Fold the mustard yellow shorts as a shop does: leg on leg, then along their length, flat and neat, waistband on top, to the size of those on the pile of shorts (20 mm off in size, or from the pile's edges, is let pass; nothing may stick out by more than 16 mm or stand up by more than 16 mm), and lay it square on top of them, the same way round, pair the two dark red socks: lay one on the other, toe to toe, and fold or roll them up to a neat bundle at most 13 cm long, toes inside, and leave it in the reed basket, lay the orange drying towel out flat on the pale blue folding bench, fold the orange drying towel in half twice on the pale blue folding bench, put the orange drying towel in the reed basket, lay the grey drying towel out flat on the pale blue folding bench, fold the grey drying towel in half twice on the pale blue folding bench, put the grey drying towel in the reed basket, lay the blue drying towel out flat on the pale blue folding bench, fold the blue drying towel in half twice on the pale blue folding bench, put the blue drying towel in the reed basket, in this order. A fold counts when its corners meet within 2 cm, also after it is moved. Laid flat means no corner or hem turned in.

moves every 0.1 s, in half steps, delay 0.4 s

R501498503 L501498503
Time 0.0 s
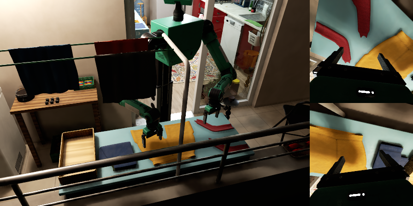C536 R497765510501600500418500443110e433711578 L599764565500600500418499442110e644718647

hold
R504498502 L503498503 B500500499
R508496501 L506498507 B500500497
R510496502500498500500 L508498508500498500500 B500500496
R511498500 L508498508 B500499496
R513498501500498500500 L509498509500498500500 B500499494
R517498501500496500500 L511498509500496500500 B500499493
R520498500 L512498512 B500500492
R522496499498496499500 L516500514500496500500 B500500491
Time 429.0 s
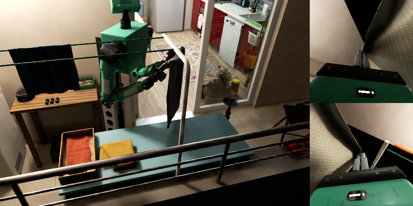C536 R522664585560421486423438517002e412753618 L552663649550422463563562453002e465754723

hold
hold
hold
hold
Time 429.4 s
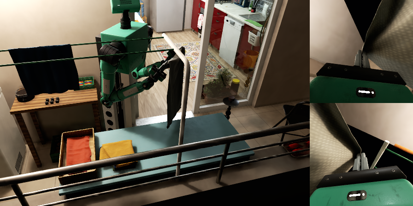C536 R522664585560421486423438517002e412753618 L552663649550422463563562453002e465754723

hold
hold
hold
hold
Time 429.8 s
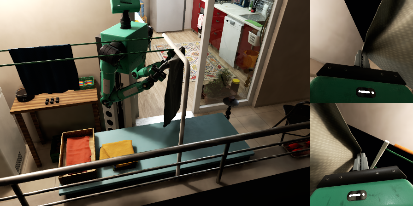C536 R522664585560421486423438517002e412753618 L552663649550422463563562453002e465754723

hold
hold
hold
hold
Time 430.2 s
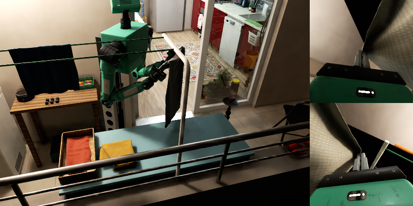C536 R522664585560421486423438517002e412753618 L552663649550422463563562453002e465754723

hold
hold
hold
hold
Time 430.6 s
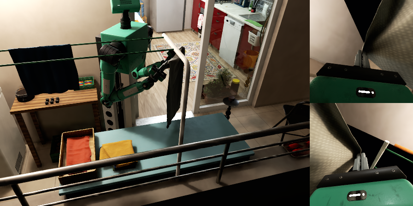C536 R523664585560421486423438517002e412753618 L552663649550422463563562453002e465754723

hold
hold
hold
hold
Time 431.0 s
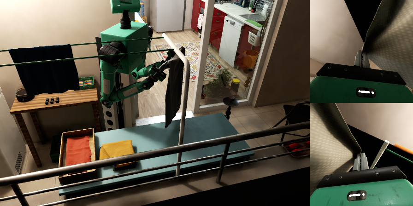C536 R522664585560421486423438517002e412753618 L552663649550422463563562453002e465754723

hold
hold
hold
hold
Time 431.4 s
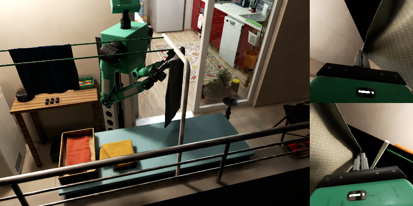C536 R522664585560421486423438517002e412753618 L552663649550422463563562453002e465754723

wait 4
Le487500485
Le477498472
Le474498471
Le476496470
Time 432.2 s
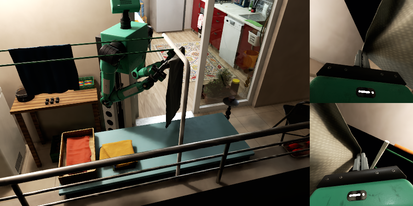C536 R522664585560421486423438517002e412753618 L552663649550422463563562453002e465754723

Le476496470
Le477496468
R502498496500500504500 L503498497501498503500
R509496491502498510500 L510496491505498509500
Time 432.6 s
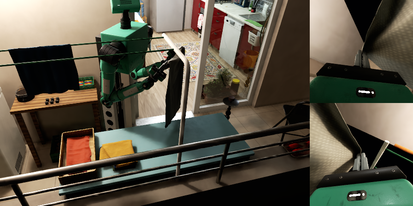C536 R522664585560421486423438517002e412753618 L552663649550422463563562453002e461754719

R523494484503498517500 L523494484510496513500
R537494477503498523500 L534494478512494516500
R547496473504496526500 L542496475512494518500
R554496472504496526500 L546496475513494519500
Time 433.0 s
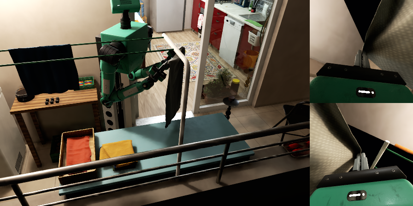C536 R523663584562423486425436517002e413753615 L553663648551423462562564454002e458753712

R558496473504498526500 L548496475513494519500
R560498478505498524500 L546496479512494518500
R560498478503496523500 L548498482510494517500e562502479
R560498478502496521500 L547498484511492516500
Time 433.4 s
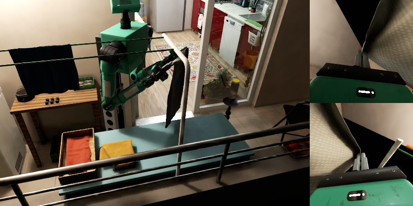C536 R531663580573433485434426513002e418755602 L559662644560432459556573461002e464755709

R560498478503496519500 L546498485509490515500
R559500480502496516500 L545498487505490513500
R558500482501496513500 L544500489504492511500
R560500483501496513500 L543498491505492509500
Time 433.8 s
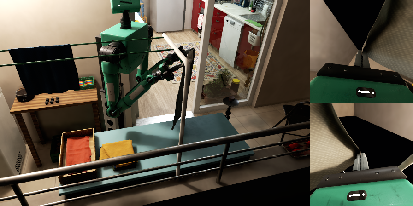C536 R544662573584447485448415509002e431755583 L571662638571445456547583470002e477756703

R561498486501496513500e556474457 L543498491504490511500
R561498486501498513500e555474465 L543498493504492511500
R561498486501498512500 L541500492505492509500
R560500487501496512500 L540500494505492509500
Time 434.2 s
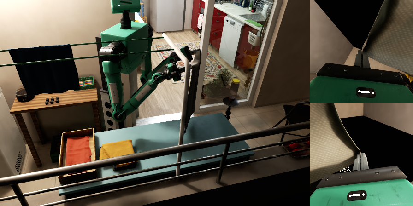C536 R558662568590458487458409506002e443750568 L581662634579454459540589478002e486755696

R560500487501496512500 L540500494504492511500e545490483
R560498487501496512500 L541498492504492511500e550488487
R562498488501498512500 L540498494505492509500
R562500488500498511500 L538500493505492509500e539486480
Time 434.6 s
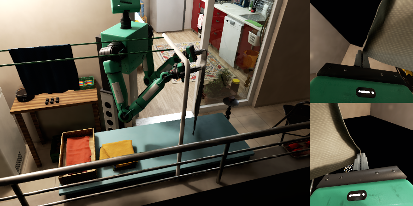C536 R572662564594467489467406504002e455745559 L591662632584461462535592483002e493752688

R561500490500496511500 L536500492504492511500e546486490
R560498487501496512500 L536498492502492510500e543484486
R560498487501498512500 L536498492503492508500e538482484
R559500489501498512500 L535500491503490508500e541482487
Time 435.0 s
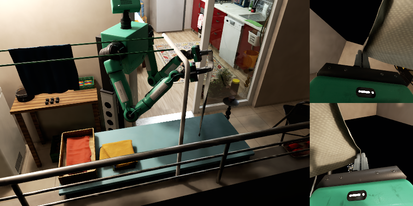C536 R587662561596475491475403502002e465737552 L601662630589469466529595489002e502750684

R561500490499498513500 L532500492502488510500e534480482
R561500490499498513500 L532500492500488509500e523480469
R559500489500498511500 L533500490500490509500
R559502489501498512500 L531502490500490509500e523480473
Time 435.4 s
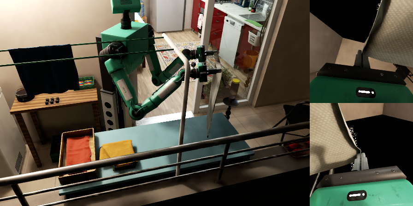C536 R601663557598483493483401501002e475729547 L610663627593476471523597493002e511746681

R561500492501498512500 L531502490501488507500e534478487
R562502493500498511500 L530502491501488507500e534478487
R562502493500496511500 L529502493502490510500e534478487
R561502492500498511500 L528504491502490510500e540476494
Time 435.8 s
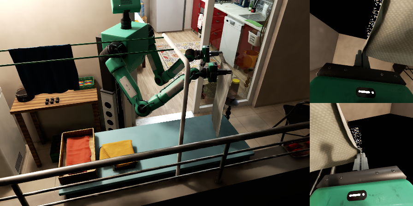C536 R615663555600492495492400501002e484720543 L618663624596483479516599495002e516742675

R560502494500498511500 L528502491500488509500e536474492
R562502495500498511500 L527502492500488509500e524474480
R561502492501498512500 L526504492500490509500
R560502494501498512500 L524504491501490507500e523476482
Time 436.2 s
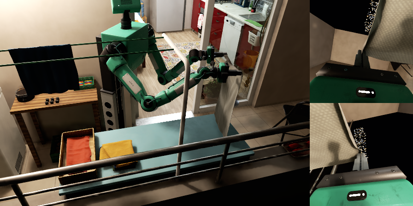C536 R630664552600500497500400500002e493709542 L625664622599489487510599498002e523738672

R548502495500498511500 L518502493501492507500e530478496
R530500500 L512500497500494504500e529484504
R513498501499500502500 L504498500e518490504
hold
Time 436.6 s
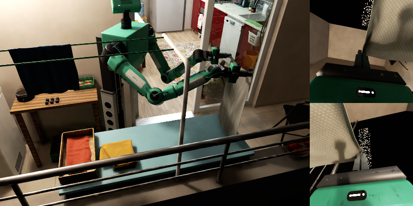C536 R644665550600508499508400500002e503696543 L631665619600496496504600499002e528733669

hold
hold
hold
hold
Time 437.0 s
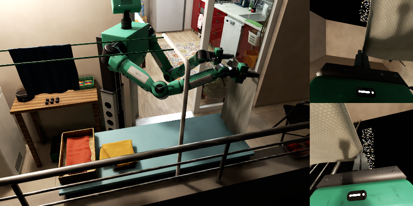C536 R652666549599513500513401500002e508688545 L635666618600499500501600500002e533729669

L498498504
R498496505 L500498504
hold
L498498504
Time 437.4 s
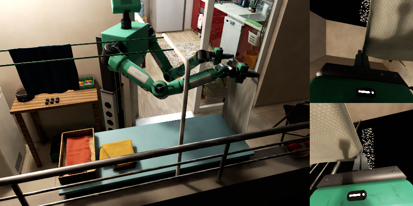C536 R652666549599513500513401500002e508688545 L635666617600499500501600500002e533729669

R497498503
hold
hold
hold
